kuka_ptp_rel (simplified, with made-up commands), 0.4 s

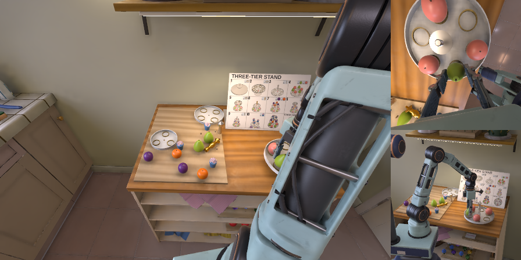R joints 34 20 -9 113 4 48 27, 352 -290 90, -1 0 -100, -95 -30 1, 49. Torso joints 328. Base. Camera 3 122 621, 73 -11 -67, -15 -99 0

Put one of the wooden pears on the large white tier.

PTP_REL {A1 0.15, A2 1.20, A3 0.08, A4 0.38, A5 0.30, A6 -1.53, A7 -0.29}
GRIP(39.2)
